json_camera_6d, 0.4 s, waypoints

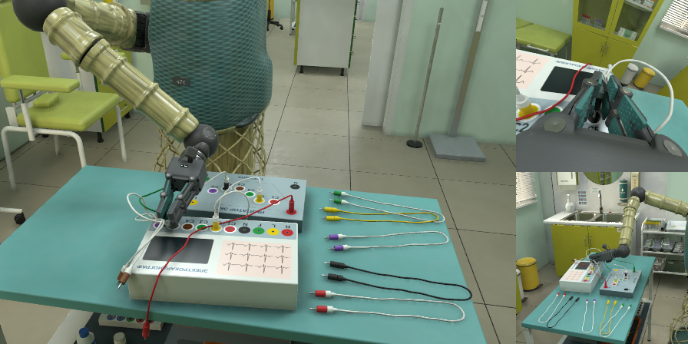R -191 90 970, -22 72 -66, -97 -12 19, 12. Camera 664, 2 -88 -48
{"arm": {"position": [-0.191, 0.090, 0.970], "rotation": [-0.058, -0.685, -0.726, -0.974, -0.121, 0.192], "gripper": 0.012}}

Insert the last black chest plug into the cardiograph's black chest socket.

{"arm": {"position": [-0.188, 0.082, 0.979], "rotation": [-0.081, -0.590, -0.803, -0.975, -0.120, 0.187], "gripper": 0.006}}
